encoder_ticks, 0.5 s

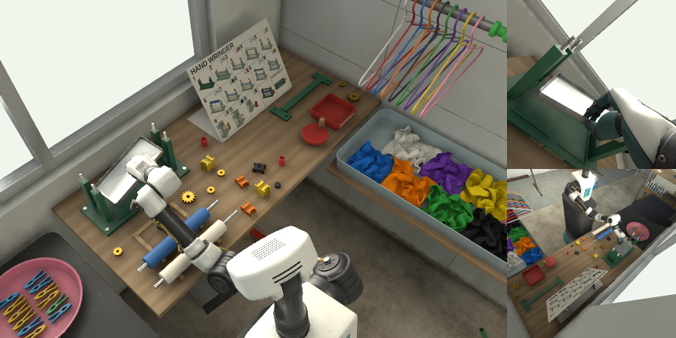R joints 62 -18 74 -27 -67 -4, 755 -122 125, 38 -21 -90, 92 10 37, 0, tips 15 42 123, 24 52 126, 7 54 125, -10 43 56, -22 41 51. Torso joints 194. Base. Camera -94 287 1255, 42 -46 -78, -74 -67 0
2753,1840,2895,1742,1288,2005,0,15,42,123,24,52,126,7,54,125,-10,43,56,-22,41,51,194,0,0,2048

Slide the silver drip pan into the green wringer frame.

2650,1871,2913,1807,1398,2161,0,23,77,103,18,31,115,4,34,112,-10,43,55,-22,41,51,194,0,0,2048
